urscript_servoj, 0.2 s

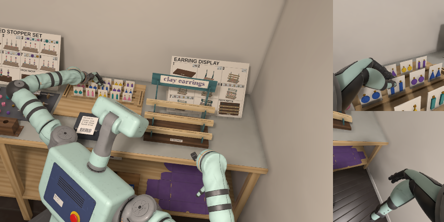R joints 134 121 -60 132 -126 147 -166, 357 -350 195, -23 13 -96, 84 -48 -26, 81, tips 13 -10 103, 18 89 104, 3 90 105. L joints 104 121 -92 104 99 -25 73, 597 509 70, 47 -45 -76, -75 -65 -8, 0, tips 13 -33 105, 18 -46 106, 3 -45 106. Torso joints 61. Base. Camera -275 -558 1089, 62 44 -65, 65 -75 11
servoj([2.3384, 2.1039, -1.0496, 2.2958, -2.1908, 2.5636, -2.9023]) # right
rq_move(0) # right
set_thumb([0.013, -0.010, 0.103]) # right
set_index([0.018, 0.089, 0.104]) # right
set_middle([0.003, 0.090, 0.105]) # right
servoj([1.8098, 2.1091, -1.5996, 1.8091, 1.7214, -0.4428, 1.2786]) # left
rq_move(255) # left
set_thumb([0.013, -0.033, 0.105]) # left
set_index([0.018, -0.046, 0.106]) # left
set_middle([0.003, -0.045, 0.106]) # left
set_torso([0.061])
set_base([0.000, 0.000, 0.0000])

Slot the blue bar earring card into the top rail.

servoj([1.8214, 2.1159, -1.5743, 1.8047, 1.7595, -0.4851, 1.2665]) # left
set_thumb([0.013, -0.041, 0.102]) # left
set_index([0.017, -0.040, 0.104]) # left
set_middle([0.003, -0.043, 0.105]) # left
